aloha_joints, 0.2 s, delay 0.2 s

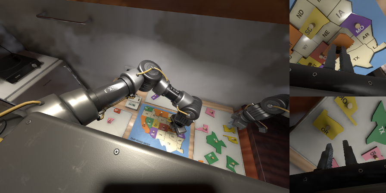R joints 83 57 -116 88 -58 -3 59, 472 -481 76, 0 0 -100, -88 47 0, 24. L joints 78 -23 -115 82 -68 -8 -46, 345 -120 68, -1 0 -100, -88 -47 0, 10. Torso joints 805. Base. Camera 118 18 728, 53 15 -83, 27 -96 0
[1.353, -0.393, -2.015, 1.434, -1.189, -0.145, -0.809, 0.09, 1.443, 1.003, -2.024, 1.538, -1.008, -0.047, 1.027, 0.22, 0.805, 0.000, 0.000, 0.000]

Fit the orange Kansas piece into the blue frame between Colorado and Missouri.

[1.320, -0.407, -2.007, 1.390, -1.200, -0.172, -0.912, 0.00, 1.408, 1.018, -2.052, 1.414, -0.947, 0.006, 0.911, 0.22, 0.804, 0.000, 0.000, 0.000]
